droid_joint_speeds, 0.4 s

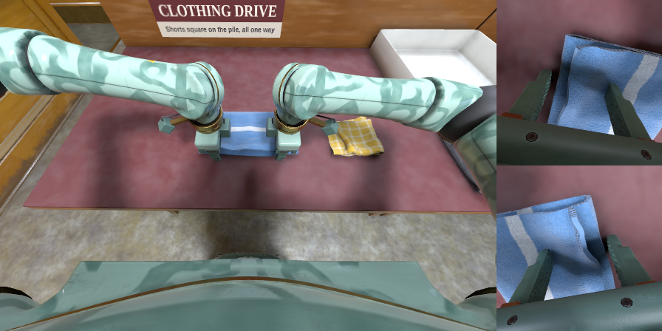R joints 92 30 -85 119 108 -116 37, 466 -87 19, 17 -1 -99, -99 2 -17, 62. L joints 110 29 -105 119 106 -92 28, 466 87 18, 16 0 -99, 99 -3 16, 62. Torso joints 194. Base. Head 0 62. Camera 197 0 407, 47 0 -88, 0 -100 0

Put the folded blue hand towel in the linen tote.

[-0.02, 0.00, 0.00, 0.00, -0.06, 0.01, -0.01, 0.51, 0.00, 0.00, -0.01, 0.03, -0.07, 0.00, 0.03, 0.51, 0.000, 0.000, 0.000, 0.000, 0.00, 0.00]
